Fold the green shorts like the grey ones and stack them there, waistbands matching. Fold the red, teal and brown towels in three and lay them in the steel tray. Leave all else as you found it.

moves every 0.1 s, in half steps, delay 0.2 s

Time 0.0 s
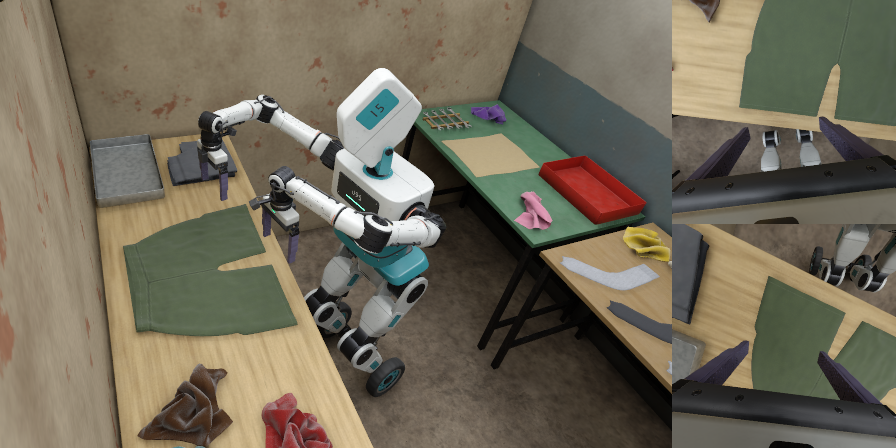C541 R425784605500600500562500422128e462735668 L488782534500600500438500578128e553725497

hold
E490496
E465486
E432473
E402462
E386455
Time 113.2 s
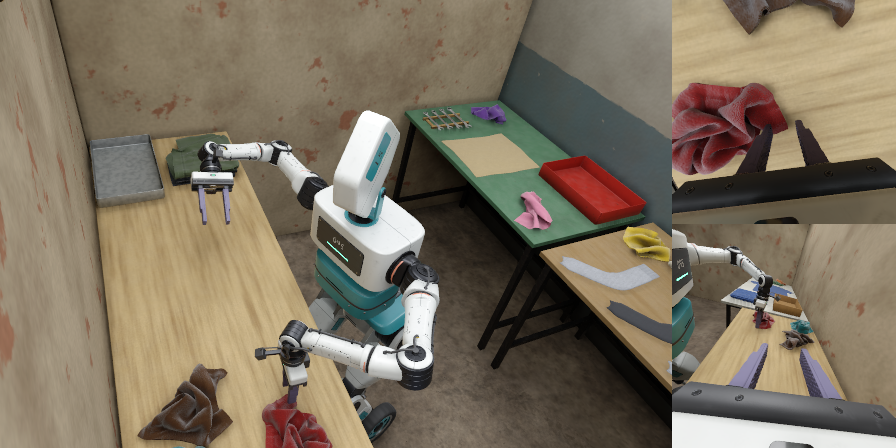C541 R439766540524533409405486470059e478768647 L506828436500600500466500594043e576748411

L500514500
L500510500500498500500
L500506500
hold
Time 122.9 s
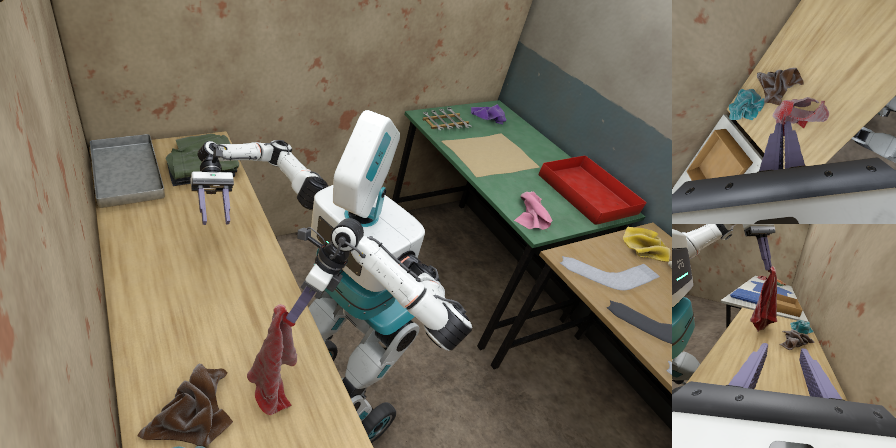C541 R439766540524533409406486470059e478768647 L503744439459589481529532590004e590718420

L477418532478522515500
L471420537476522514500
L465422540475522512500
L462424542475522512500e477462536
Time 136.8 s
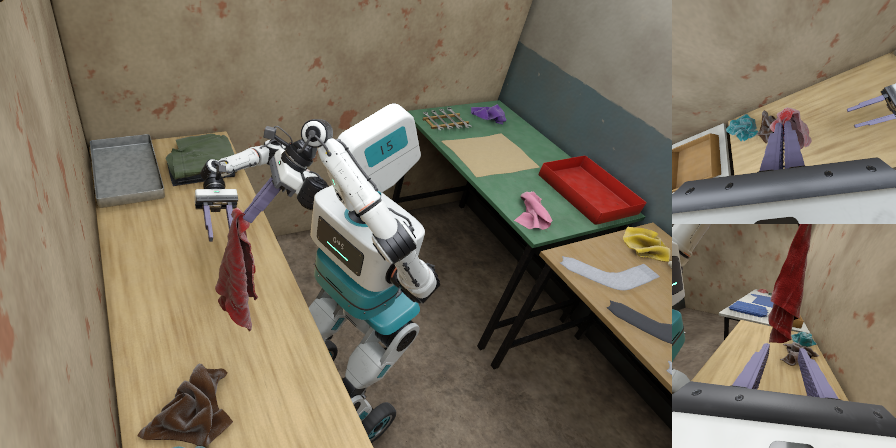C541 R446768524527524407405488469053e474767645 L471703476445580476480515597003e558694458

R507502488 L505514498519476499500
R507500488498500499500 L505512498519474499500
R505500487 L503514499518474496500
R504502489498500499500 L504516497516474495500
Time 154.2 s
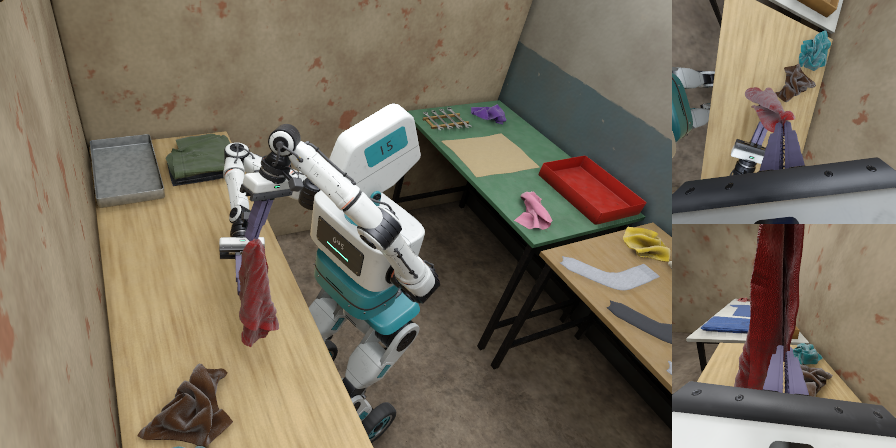C541 R469770475515518403401499485004e444755614 L474716474475595480434468432003e550695468

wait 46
R499500497
hold
hold
hold
hold
hold
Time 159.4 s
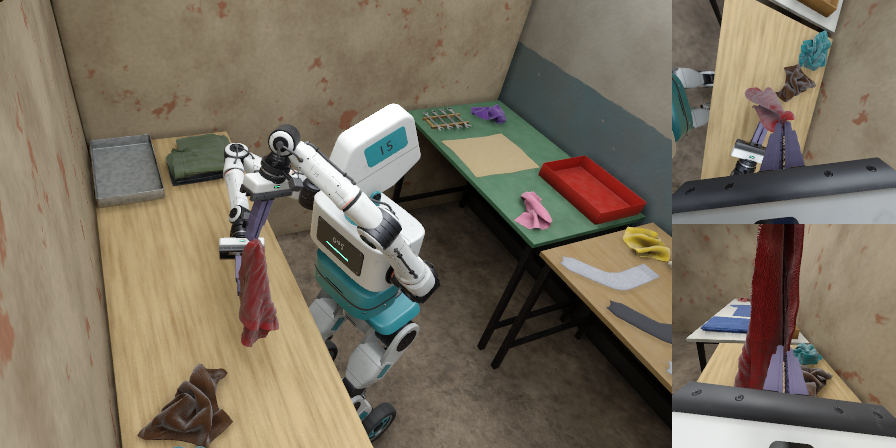C541 R469770475515518403401499485004e444755614 L474716474475595480434468432003e550695468

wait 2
R499498502502500501500 L501500498498504499500
R496498503503500502500 L502500497498508499500
R494498503504500505500 L505500496497512498500
R493496505505502507500 L506500494495518497500
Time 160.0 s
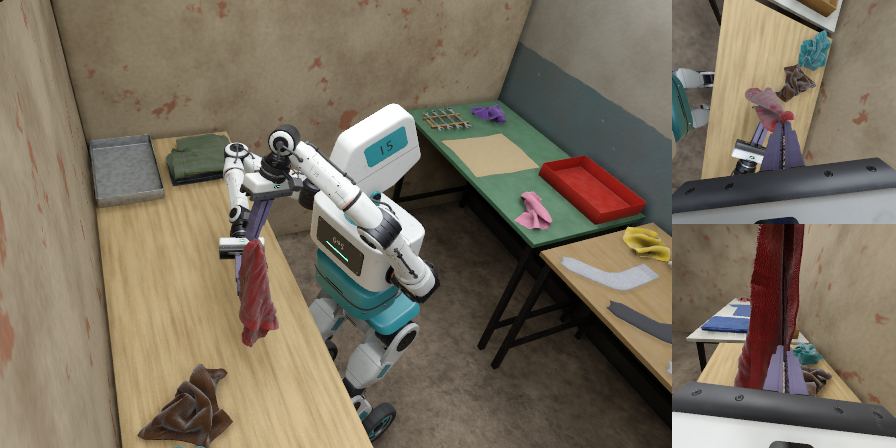C541 R468770475515518403401499485004e444754614 L474716474475595480432468434003e550695468

R490494506507502508500 L504502493493522496500
R487494507509500509500 L505502491491526495500
R484492507509500512500 L506502490490530494500
R485490510511502513500 L507502488488532493500
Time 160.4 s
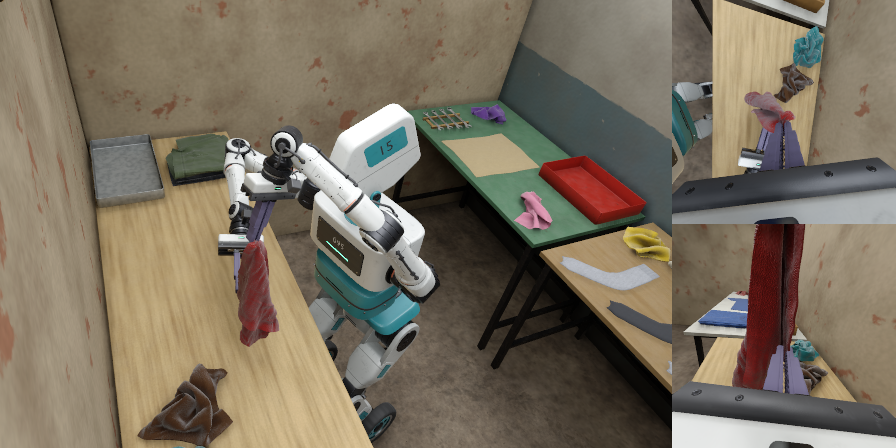C541 R467769476513523403401494486004e445750615 L475717472474594479424467444003e552694466

R486488508511502513500 L507502488488534493500
R486488508511500513500 L508502490488534493500
R488488509511500513500 L507500488488534493500e513498489
R489486508511500513500 L507500488489534491500e510498490
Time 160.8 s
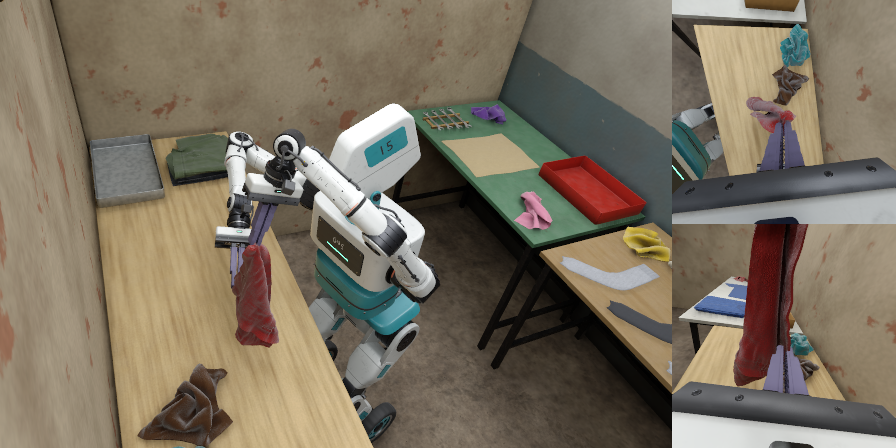C541 R463767478509531406402486486004e446744616 L477717470474594477411467467003e553695462

R487486507512500511500 L508502490489534491500e509500489
R487486507512500511500 L507502488489534491500
R490484506511500513500 L507502488488534493500
R490484506511500513500 L508502490488534493500
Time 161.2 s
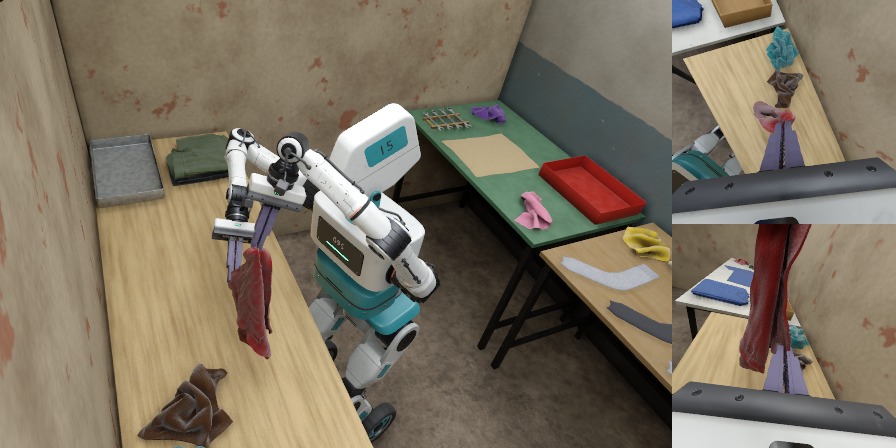C541 R461764480506541409404479484004e447741616 L478717467473593476405471494003e555694459

R490484506511500513500 L509502489487532490500
R490482506511498513500 L507502488487532490500
R491482504512498511500e503474490 L506502490489534491500
R491482504512500511500e504472489 L507502488489534491500
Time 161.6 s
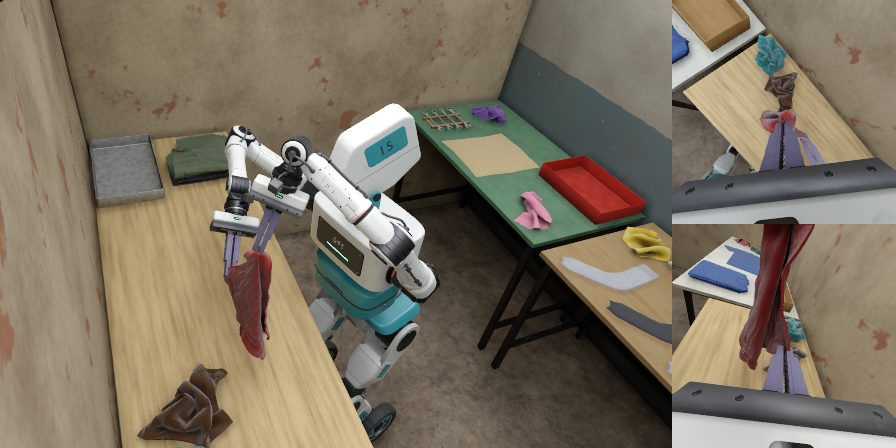C541 R458761481502549413406471481004e447737614 L480718465472593475405477521003e557695456

R491482504512500511500e502474488 L507502488486532492500e516494493
R491482504511498513500 L506502490486532492500e523488496
R492482502511498513500 L509500489487534490500e517494494
R494482503512498511500 L509502489487534490500e510502490
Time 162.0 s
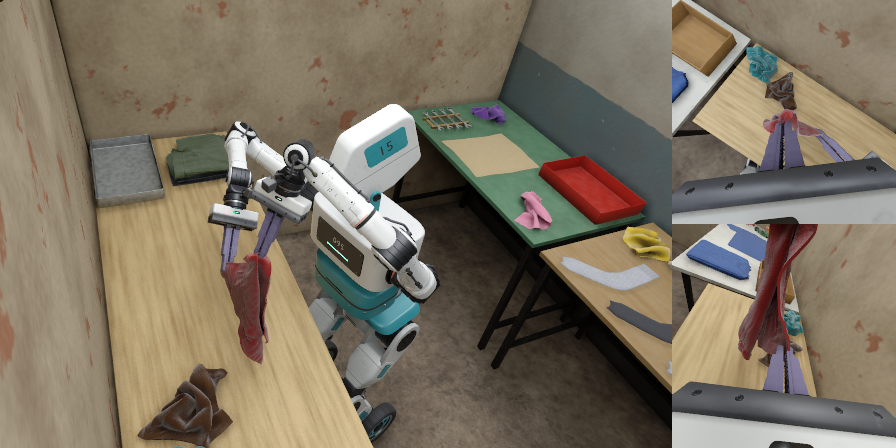C541 R456757482498556418409464477004e448731611 L481719462471592473413486547003e559695454

R492480502512500511500 L507502488487532490500
R494478503510498510500 L506500490487532490500
R495480502512498511500 L507502488487532490500
R495480502512498511500 L507502488487532490500
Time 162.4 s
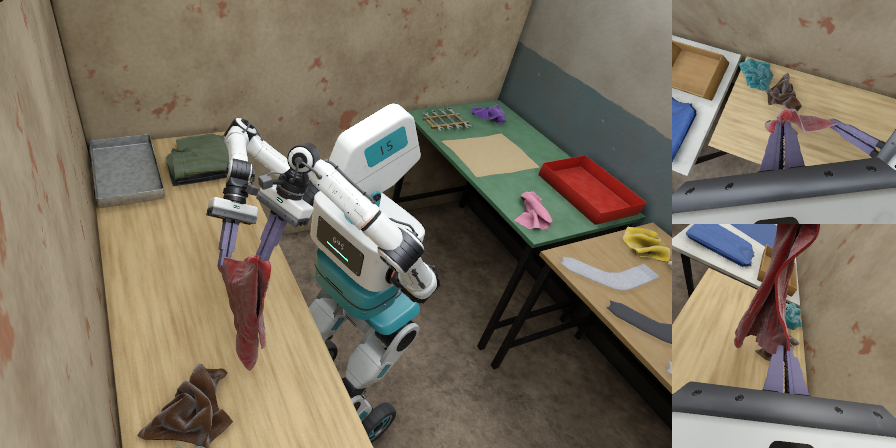C541 R455753483494563423413458473004e448726608 L483719460471591471427498568003e562695452

R496478500511498513500 L509502489487532490500
R495478502512498511500 L508502490487534490500e517496494
R495478502512498511500 L507502488487532490500e521492500
R496476500512498511500 L507500488487532490500e515496497
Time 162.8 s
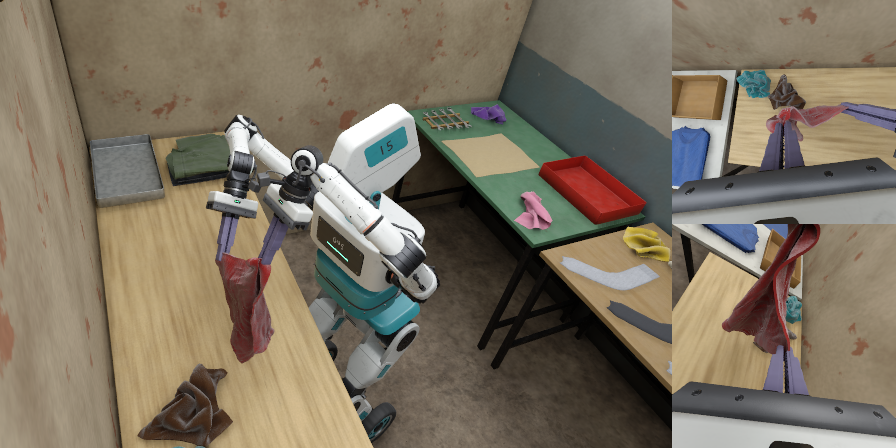C541 R453748483489569429418453467004e450720603 L484719457470590470446510583003e563696449

R496476500512498511500 L506502490487532490500
R497476501512498511500 L507502488487532490500
R497476501512498511500 L509502489486532488500
R498476499512498511500 L509502489486532488500
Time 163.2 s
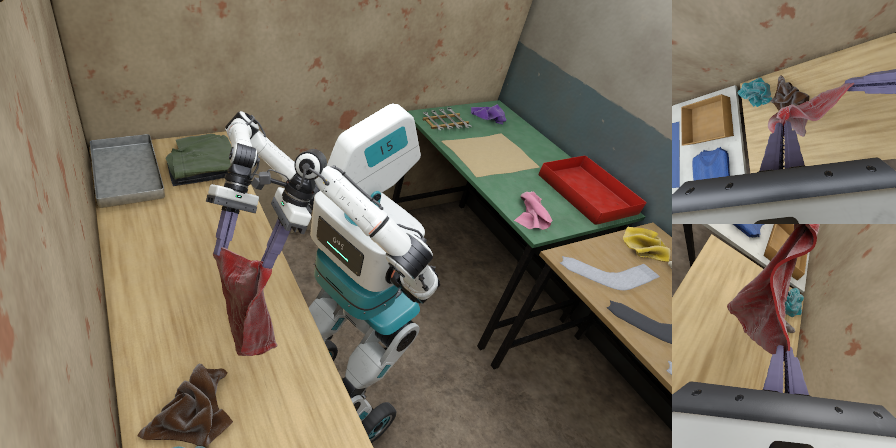C541 R452743483484575435422450461004e452715598 L486720454469590468469522593003e566696448

R497476498513496510500 L507502488485532490500
R499476497513496510500 L507502488487532490500
R501474498512498511500e522470473 L507500488488532489500e509502491
R501474498512498511500e523470474 L507502488486532488500e516494500
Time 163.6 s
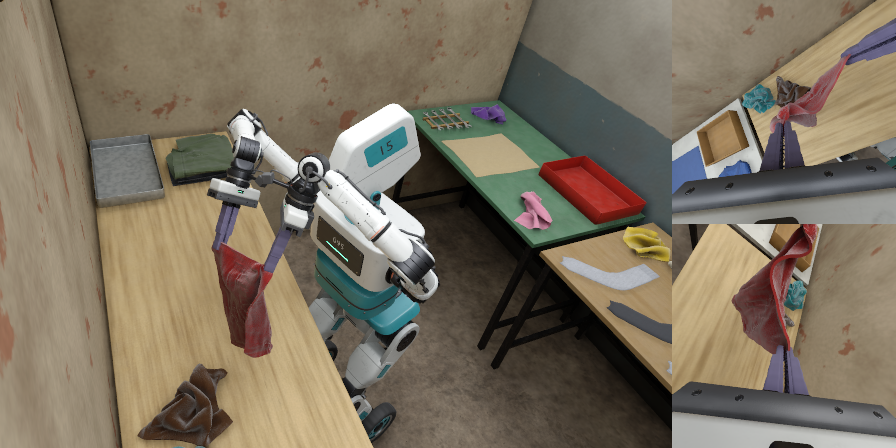C541 R452737483480579442427448455004e454709592 L487720452468589467495533594003e568697445

R499474497513496510500 L508502490485532490500e520492502
R499474497513496510500 L506502490485532490500e516498495
R500474496515498510500 L507502488486532488500
R503472495513498510500 L507502488486530488500
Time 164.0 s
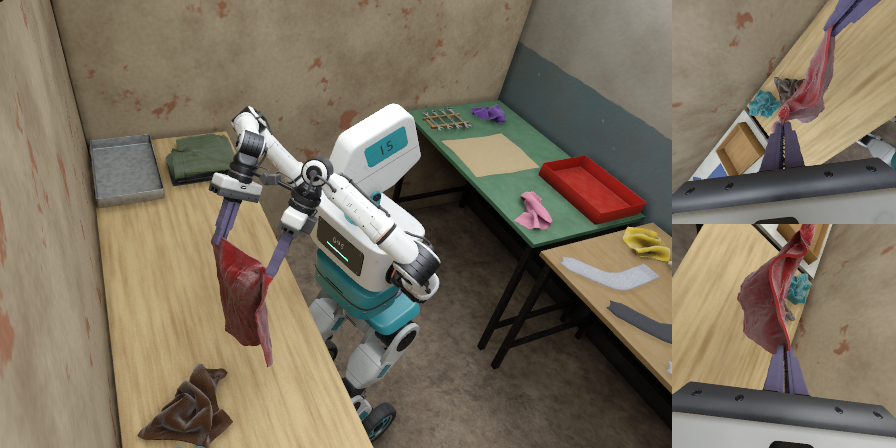C541 R452732483475583450433448448004e459703586 L489721449467588466521542588003e571697444

R503474495511496509500 L506500490487528490500
R502476497511496509500 L507500492487526490500
R503480495510498508500 L506502494489524491500
R503484495508498507500 L504502493492518493500
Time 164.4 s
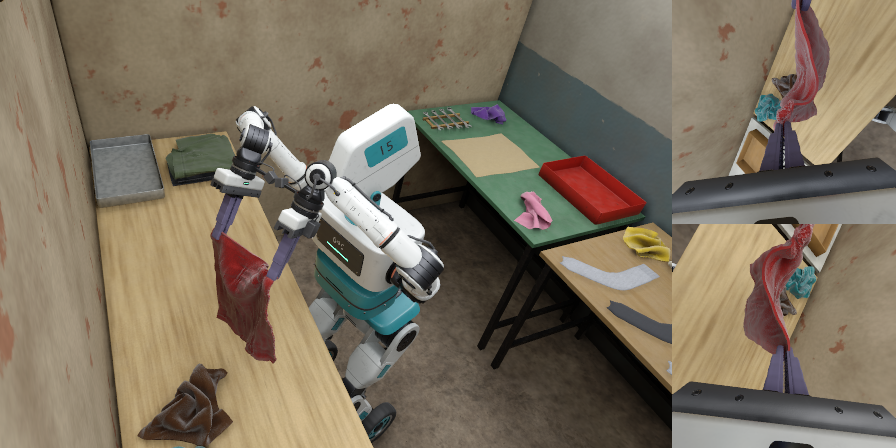C541 R452726482470585457438449441004e463699579 L490721447467587464544548576003e572698441

R502488497506498506500 L501500494494514494500
R501490498 L502500497496510495500
R500494500502500501500
hold
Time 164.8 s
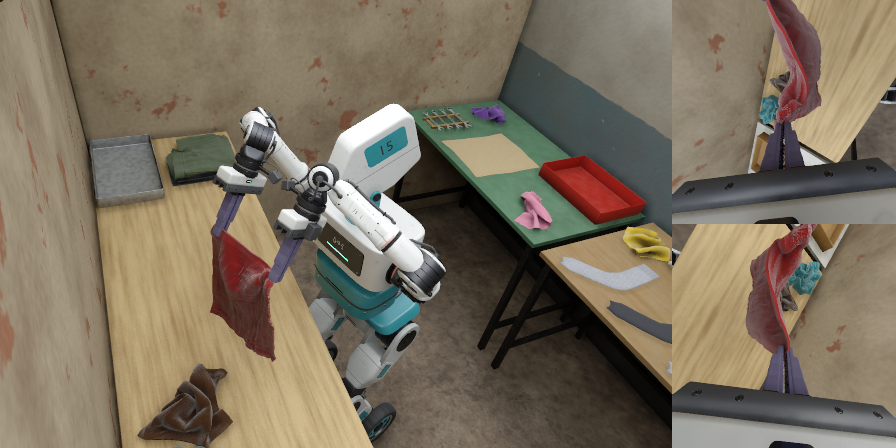C541 R453722481467587463441450437004e467696573 L491721445466587463557550565003e573699440

hold
hold
hold
hold
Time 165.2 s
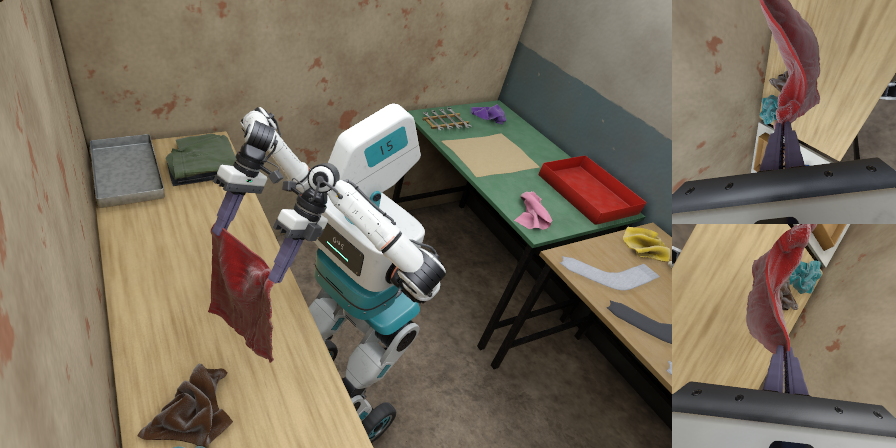C541 R453721481466587463441450436004e467696573 L492721445466587463558550564003e573699440

hold
hold
hold
hold
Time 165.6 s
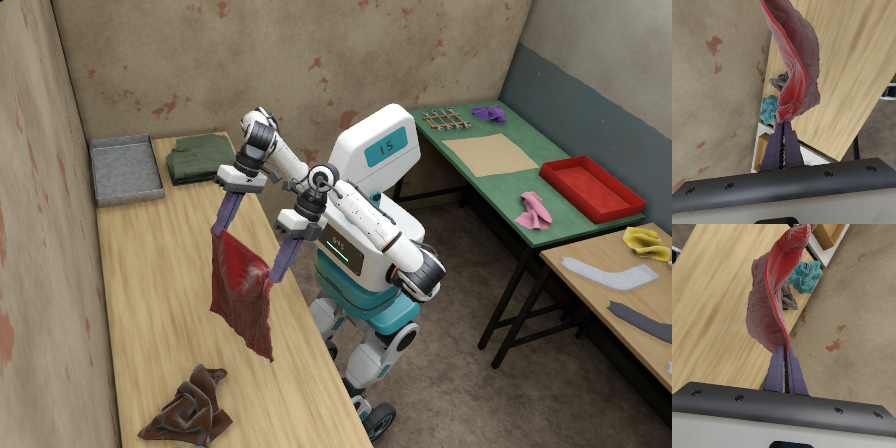C541 R453721481466587463441450436004e467696573 L492721445466587463558550564003e573699440

hold
hold
hold
hold
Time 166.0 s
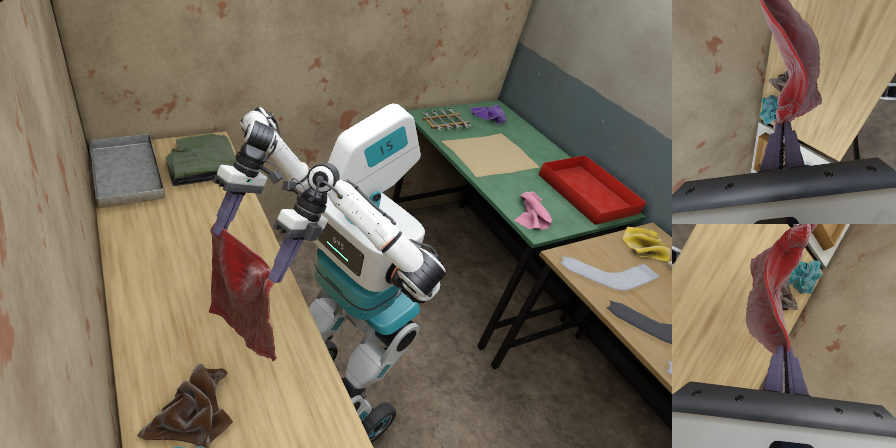C541 R453721481466587463441450436004e467696573 L492721445466587463558550564003e573699440

hold
hold
hold
hold
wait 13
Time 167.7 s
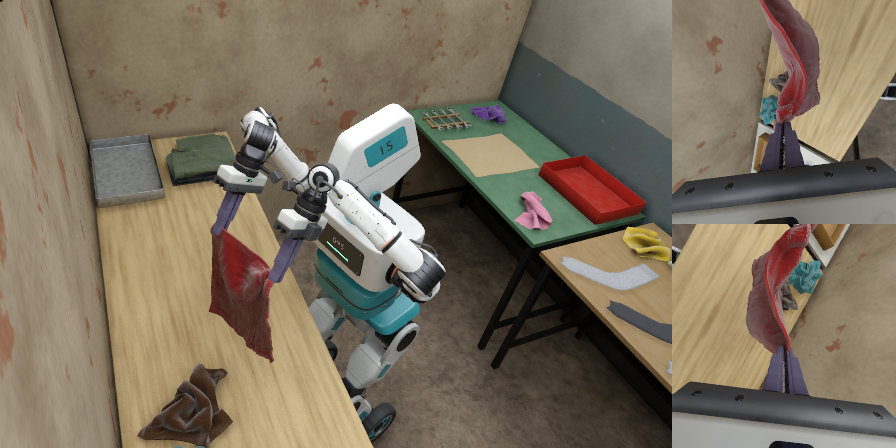C541 R453721481466587463441450436004e467696573 L492721445466587463558550564003e573699440

hold
R497502501 L501502498
R495504502 L503504495
R492508502 L503508490
R489510503 L504510489
R485512506 L506512485
R483512506 L508514486
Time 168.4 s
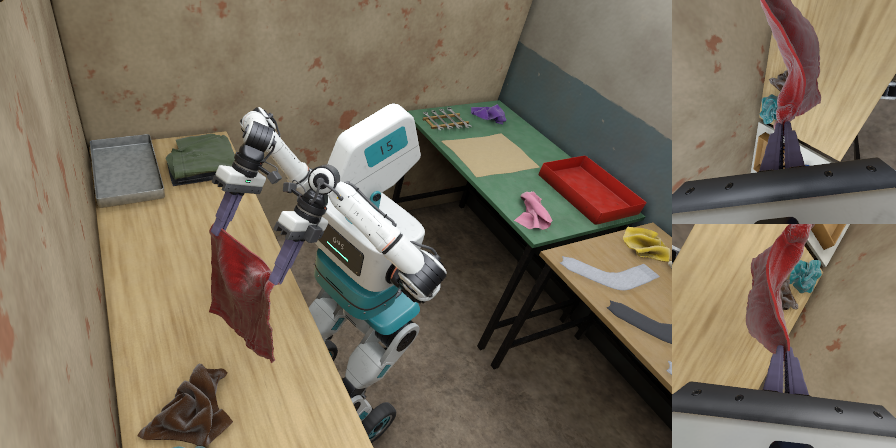C541 R452722481466587463441450436004e466696573 L492722444466587463558550564003e574699439

R484512505 L508512486
R486512504 L505510487e513502493
R491508504 L503508490
R494506503 L503504495
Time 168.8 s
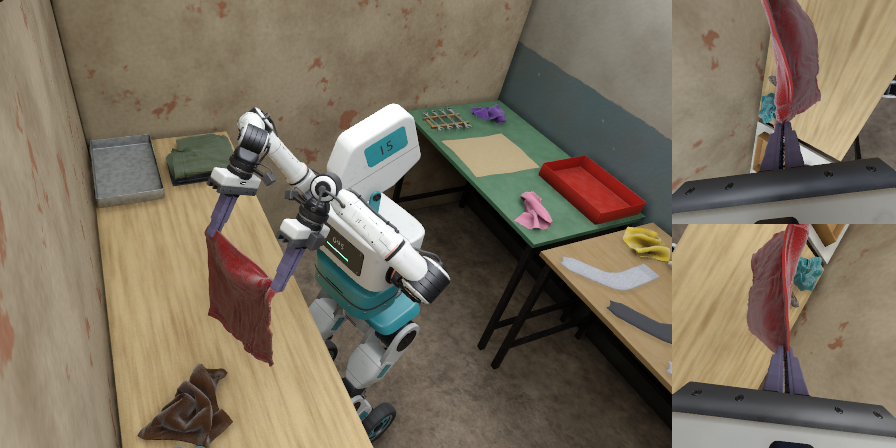C541 R448725482466587463441450436004e464698575 L493725441466587463558550564003e576701436

L502502497
L501502498
hold
hold
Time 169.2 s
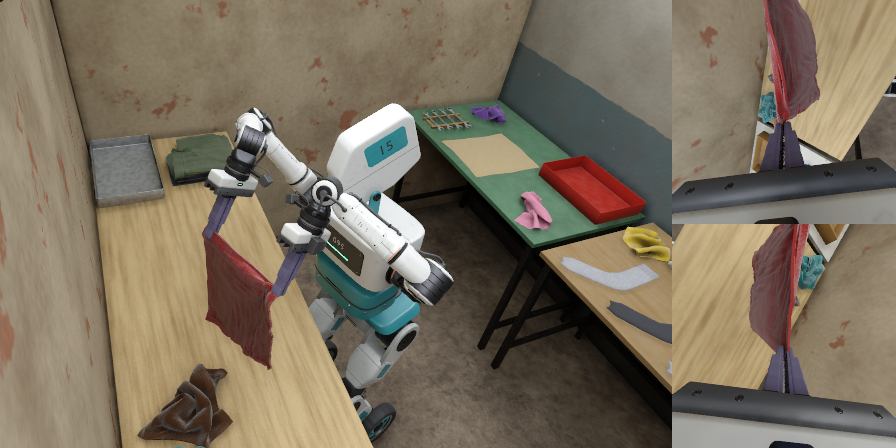C541 R447726483466587463441450436004e463699576 L494726439466587463558550564003e577702435

hold
B500500498
B500500489
B500500474
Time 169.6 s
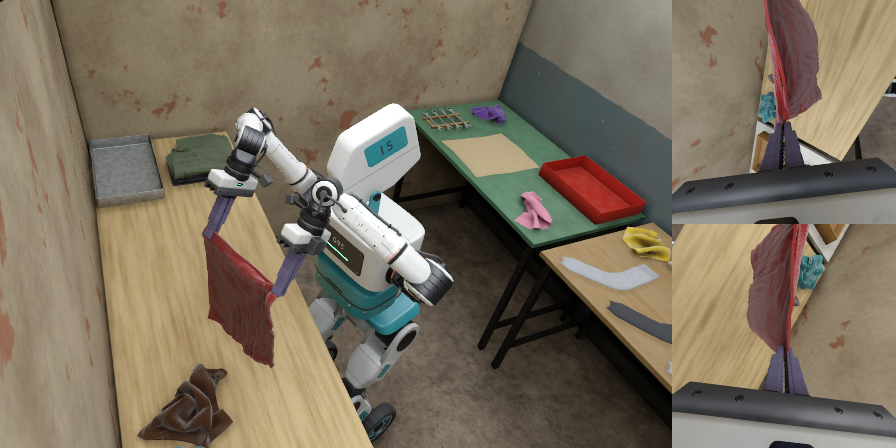C541 R447726483466587463441450436004e463698576 L494726439466587463558550564003e577702435

R498500504 L499500502498502499500 B500500459
L496500503 B500500447
B500500438
R499500502 B500500432
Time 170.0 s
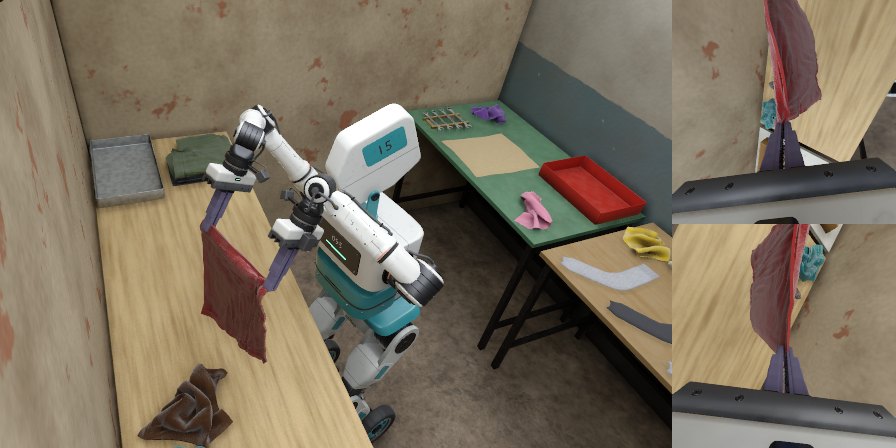C541 R443726491464587466437450441004e466698583 L487726444464587466563550559003e570702434

B500500432
B500500436
B500500444
B500500455
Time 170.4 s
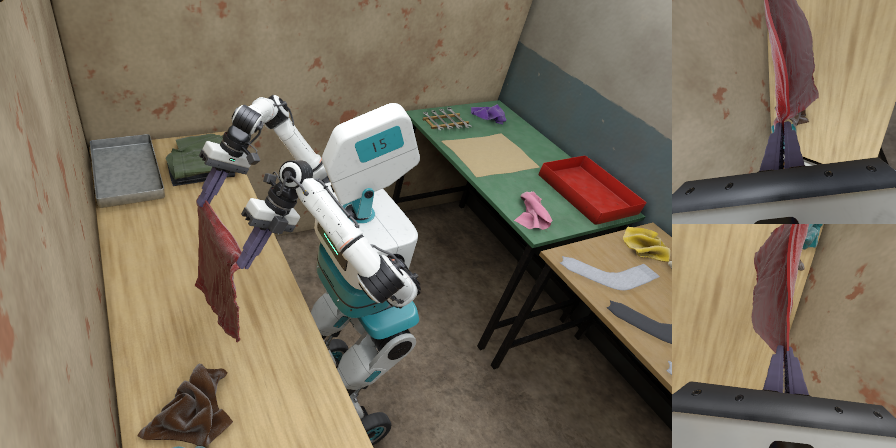C541 R435726516458587474426450455004e476699602 L469726462458587473574550545003e548702435

B500500470
R500500498 L502498498 B500500486
R500498496 L502498496
hold
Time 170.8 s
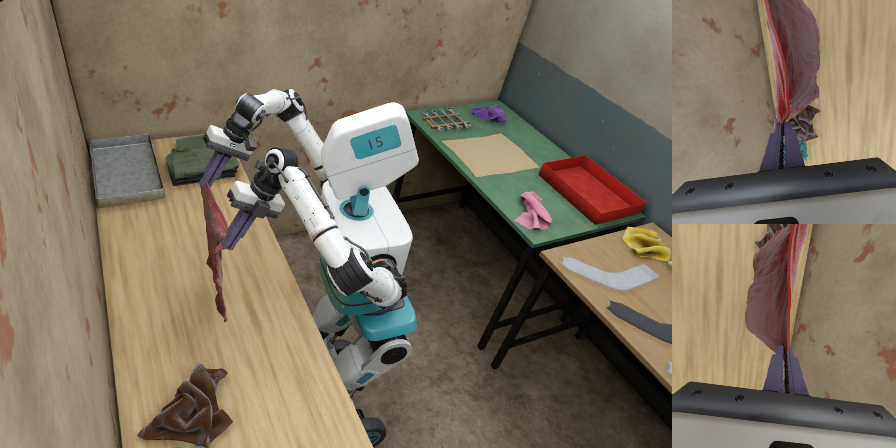C541 R433726535454587480421450465004e486699613 L459726476454587480580550534003e533702438

R500500498
L500502502500500500500
hold
L500500500
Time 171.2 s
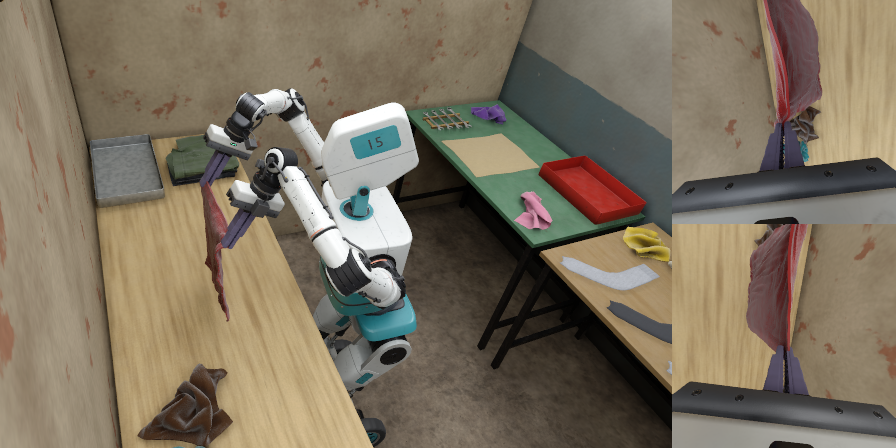C541 R433726534454587480420450466004e486698613 L459726476454587480580550534003e533702438

hold
hold
hold
hold
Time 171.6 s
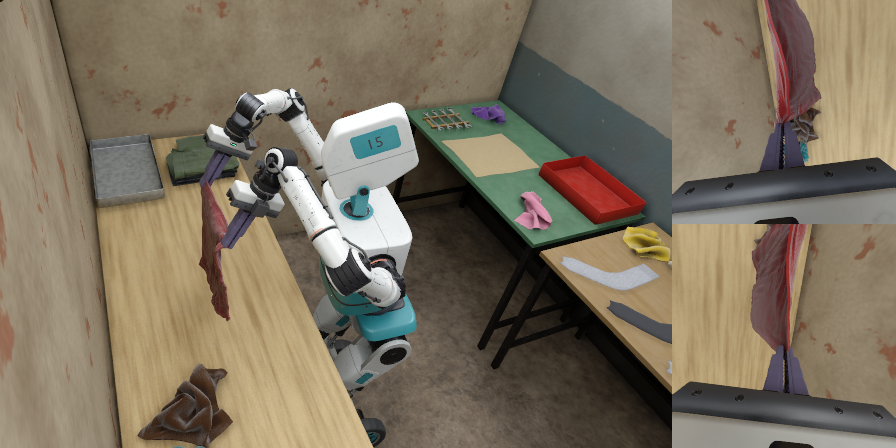C541 R433726535454587480420450466004e486698613 L459726476454587480580550534003e533702438

hold
hold
hold
hold
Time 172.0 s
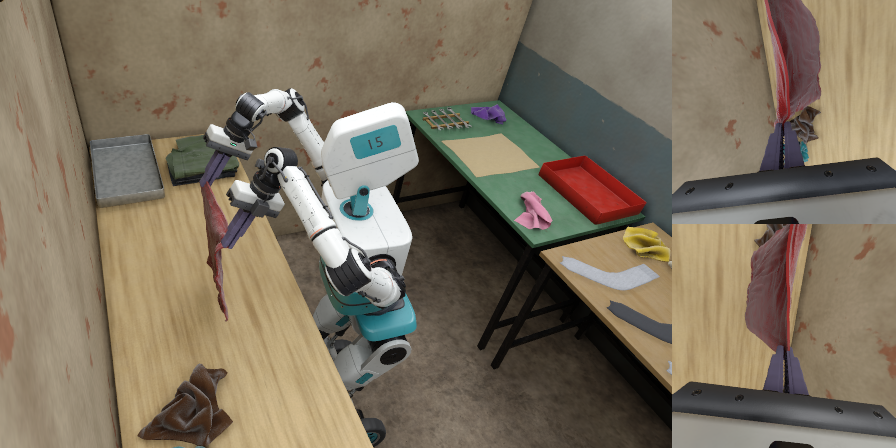C541 R433726535454587480420450466004e486698613 L459726476454587480580550534003e533702438

hold
hold
hold
hold
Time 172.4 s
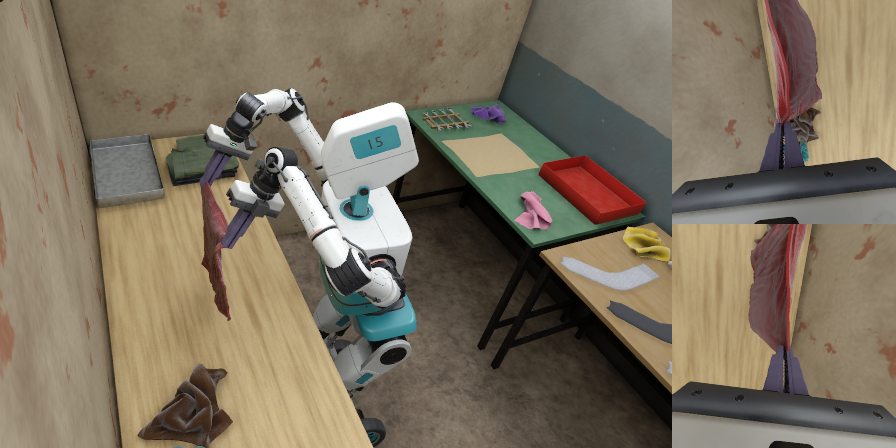C541 R433726535454587480420450466004e486698613 L459726476454587480580550534003e533702438

hold
hold
hold
hold
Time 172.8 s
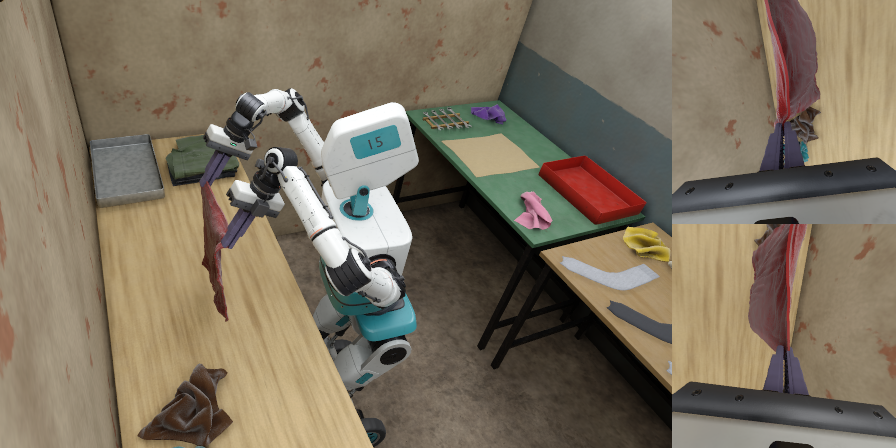C541 R433726535454587480420450466004e486698613 L459726476454587480580550534003e533702438

hold
hold
hold
hold
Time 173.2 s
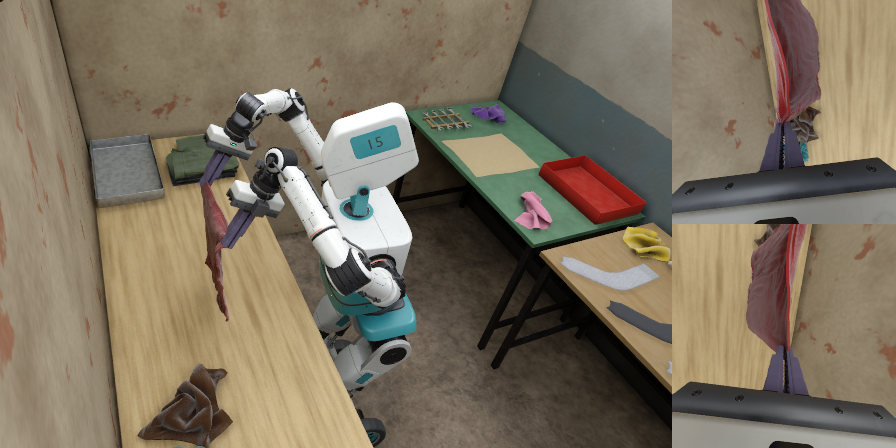C541 R433726535454587480420450466004e486698613 L459726476454587480580550534003e533702438

hold
hold
hold
hold
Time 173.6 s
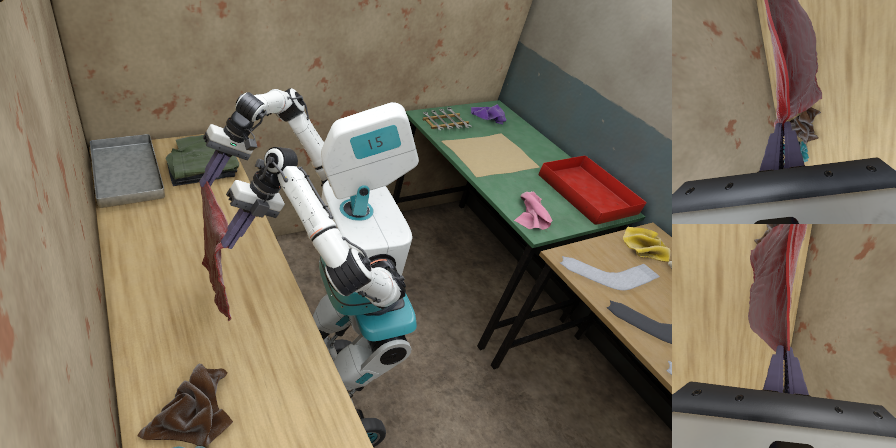C541 R433726535454587480420450466004e486698613 L459726476454587480580550534003e533702438

hold
hold
hold
hold
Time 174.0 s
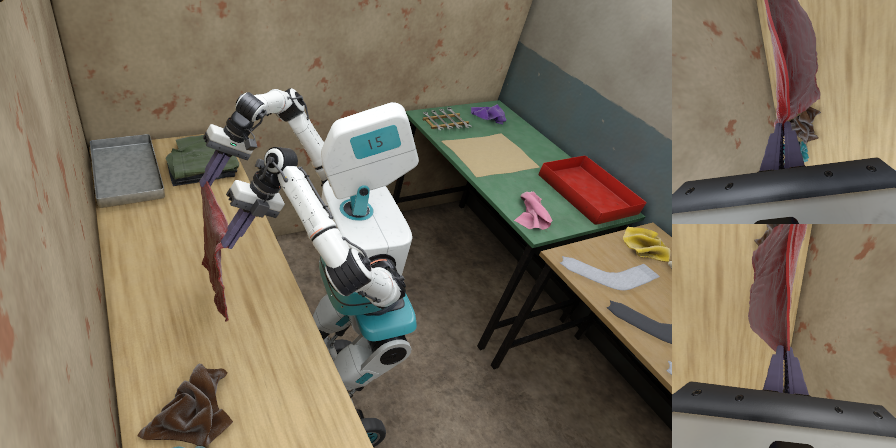C541 R433726535454587480420450466004e486698613 L459726476454587480580550534003e533702438

hold
hold
hold
hold
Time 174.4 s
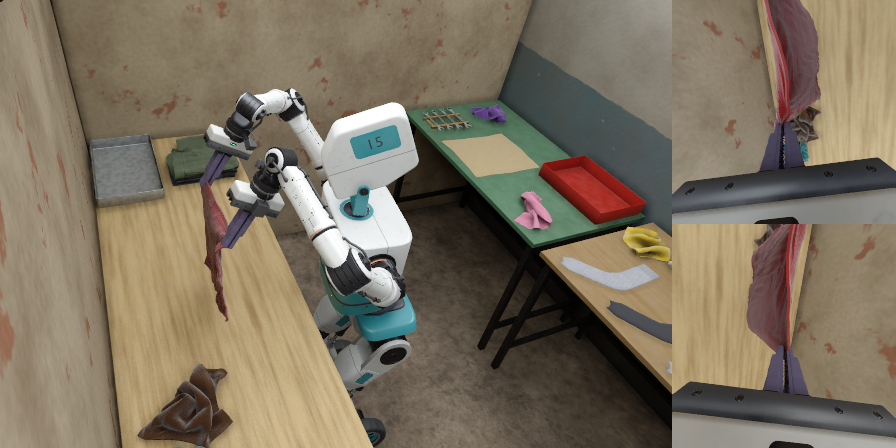C541 R433726535454587480420450466004e486698613 L459726476454587480580550534003e533702438

hold
hold
hold
hold
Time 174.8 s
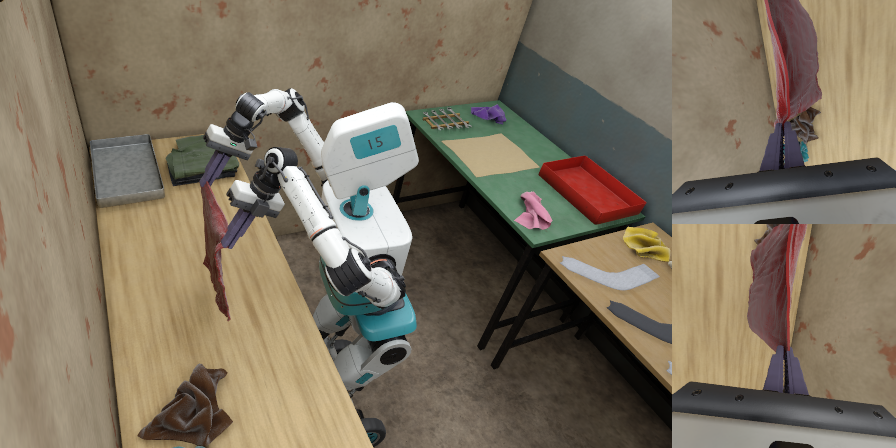C541 R433726535454587480420450466004e486698613 L459726476454587480580550534003e533702438

hold
hold
hold
hold
hold
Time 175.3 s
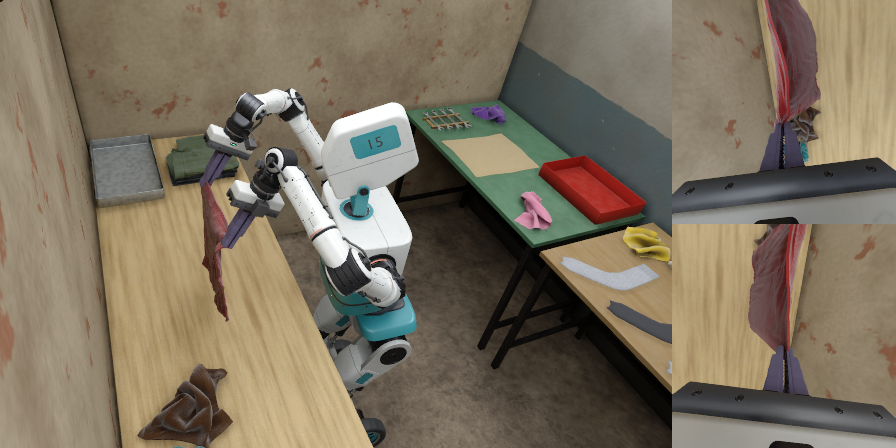C541 R433726535454587480420450466004e486698613 L459726476454587480580550534003e533702438

hold
hold
R494502498 L494502498
R488506495 L488506495
R480510494 L481510492
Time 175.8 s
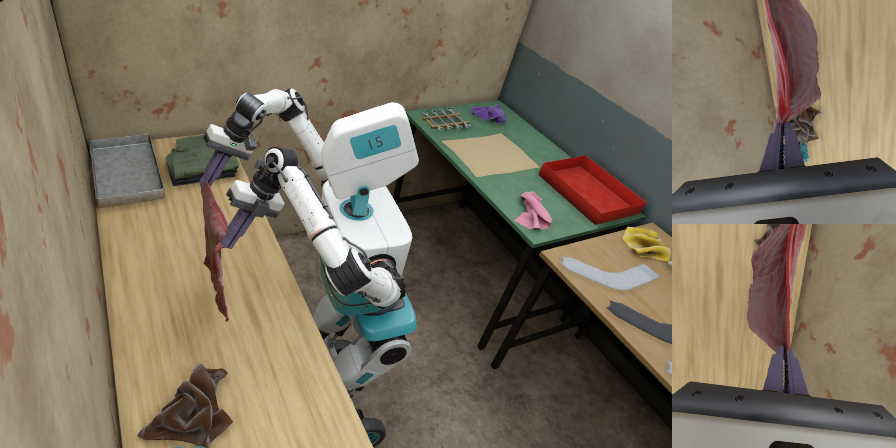C541 R433726535454587480420450466004e486698613 L459726476454587480580550534003e533702438

R475512492 L477512490
R469514489 L471514488
R465518487 L465518485
R463522487 L461522485
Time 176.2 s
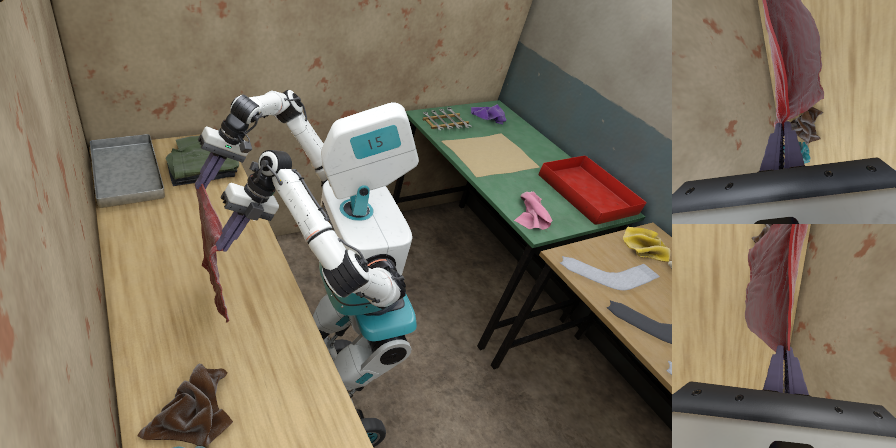C541 R429728533454587480420450466004e484699611 L455728474454587480580550534003e531703437

R461524487 L461524485
R461524487 L461524485
R461526487 L463528485e488512499
R463530487 L465530485e488510497
